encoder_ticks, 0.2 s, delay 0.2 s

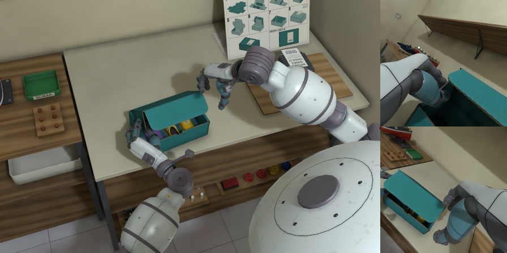R joints 78 42 -44 113 50 -85 35, 735 -141 1036, 0 3 -100, 95 30 1, 70, tips 21 12 153, 30 103 154, 6 103 154. L joints 45 23 -49 106 -59 -76 146, 769 95 922, 96 -19 -21, -25 -91 -34, 0, tips 24 -47 153, 31 -71 157, 6 -64 153. Torso joints 465. Base. Camera -12 283 1995, 54 -26 -80, -35 -94 7
2938,2527,1544,3336,2615,1077,2444,70,21,12,153,30,103,154,6,103,154,2559,2315,1489,3259,1381,1188,3707,0,24,-47,153,31,-71,157,6,-64,153,465,0,0,2048

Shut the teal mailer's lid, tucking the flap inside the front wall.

2996,2384,1471,3234,2516,995,2548,70,21,12,153,30,102,155,6,103,154,2561,2318,1488,3261,1392,1194,3698,0,21,-59,149,29,-53,151,6,-64,152,464,0,0,2048
